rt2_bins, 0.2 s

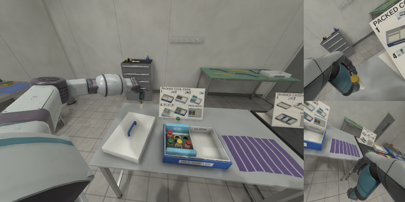R 460 -424 232, 0 0 -100, 100 0 1, 60, tips 22 18 153, 30 98 155, 6 98 155. L 722 639 162, 1 1 -100, -84 -54 -1, 25, tips 22 -34 153, 30 -79 155, 6 -79 154. Base. Head 39 34. Camera 151 56 697, 65 52 -56, 63 -78 0

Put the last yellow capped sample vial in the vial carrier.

0 128 128 128 128 128 128 127 128 128 128 128 128 128 128 128 128 123 91 137 128 128 128 233 128 128 128 128 128 128 128 128 128 128 128 128 128 128
